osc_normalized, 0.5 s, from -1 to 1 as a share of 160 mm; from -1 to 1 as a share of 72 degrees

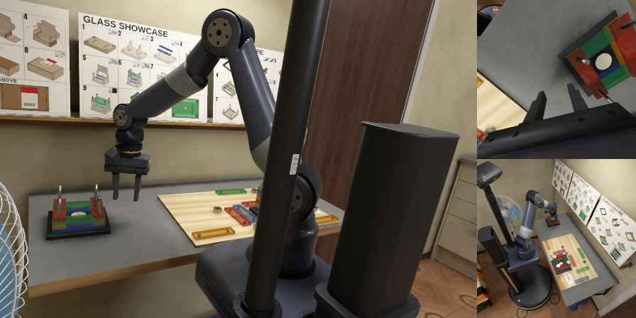R 433 266 91, 1 1 -100, 42 91 1, 44. Base. Camera -428 488 463, 80 -54 -26, -52 -84 14

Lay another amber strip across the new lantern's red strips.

[-0.254, -0.388, 0.009, 0.003, -0.004, -0.278, 0.20, 0.000, 0.000, 0.000]
